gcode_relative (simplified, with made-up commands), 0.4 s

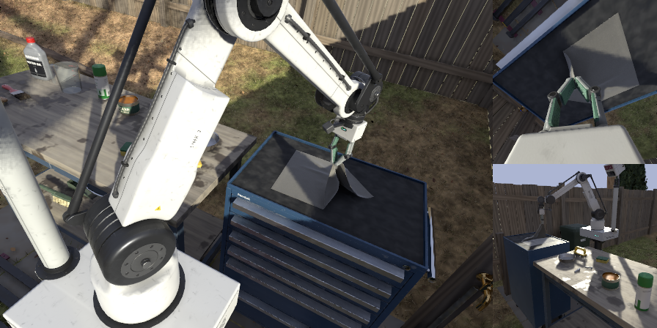R 626 -279 1138, 0 0 -100, 38 92 0, 3. Base. Camera -201 -306 1669, 73 30 -61, 45 -89 11

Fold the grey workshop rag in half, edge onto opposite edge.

G91 G1 X-8.6 Y55.6 Z-26.8 A-0.3 B0.4 C16.0 S5.9
